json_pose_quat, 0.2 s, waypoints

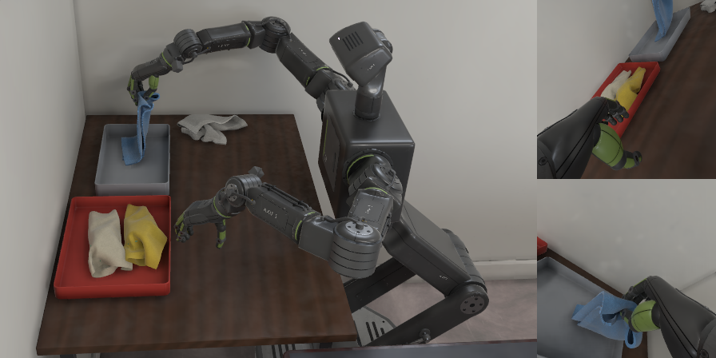R 591 -341 980, 16 -2 -99, 98 -8 16, 0, tips 16 46 122, 24 58 126, 3 57 125, -13 52 122, -27 53 109. L 431 200 903, 0 -6 -100, -85 53 -3, 64, tips 15 -7 124, 21 -86 125, 4 -86 125, -13 -87 121, -28 -89 109. Base. Camera 481 1466 1935, -13 -82 -56, -99 11 6
{"right": {"position": [0.591, -0.341, 0.980], "rotation": [0.060, 0.732, 0.676, 0.052], "gripper": 0.000, "thumb": [0.016, 0.046, 0.122], "index": [0.024, 0.058, 0.126], "middle": [0.003, 0.057, 0.125], "ring": [-0.013, 0.052, 0.122], "little": [-0.027, 0.053, 0.109]}, "left": {"position": [0.431, 0.200, 0.903], "rotation": [0.013, 0.487, -0.873, 0.026], "gripper": 0.064, "thumb": [0.015, -0.007, 0.124], "index": [0.021, -0.086, 0.125], "middle": [0.004, -0.086, 0.125], "ring": [-0.013, -0.087, 0.121], "little": [-0.028, -0.089, 0.109]}, "base": [0.000, 0.000, 0.000]}

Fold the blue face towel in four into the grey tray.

{"right": {"position": [0.605, -0.340, 0.997], "rotation": [0.059, 0.741, 0.666, 0.055], "thumb": [0.019, 0.072, 0.108], "index": [0.020, 0.039, 0.117], "middle": [0.004, 0.047, 0.120], "little": [-0.027, 0.054, 0.109]}, "left": {"position": [0.432, 0.201, 0.902], "rotation": [0.014, 0.492, -0.870, 0.030], "little": [-0.027, -0.088, 0.110]}, "base": [-0.001, 0.000, 0.000]}
